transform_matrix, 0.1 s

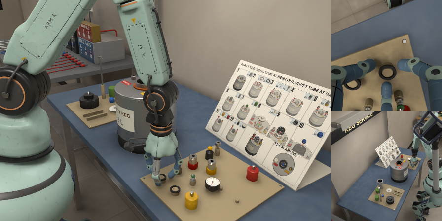R 251 -205 22, 0 1 -100, 77 64 1, 40, tips 0 -28 147, 24 14 146, -24 14 146. Base. Camera -136 -755 556, 53 73 -43, 81 -59 1
matrix: -0.644 0.765 0.003 0.251 0.765 0.644 0.010 -0.205 0.006 0.009 -1.000 0.022; gripper: 0.040; thumb: 0.000 -0.028 0.147; index: 0.024 0.014 0.146; middle: -0.024 0.014 0.146
base: 0.000 0.000 0.000

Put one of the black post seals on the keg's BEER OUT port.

matrix: -0.643 0.766 0.004 0.251 0.766 0.643 0.010 -0.205 0.006 0.009 -1.000 0.023; gripper: 0.026; thumb: 0.000 -0.019 0.147; index: 0.019 0.011 0.147; middle: -0.019 0.011 0.147
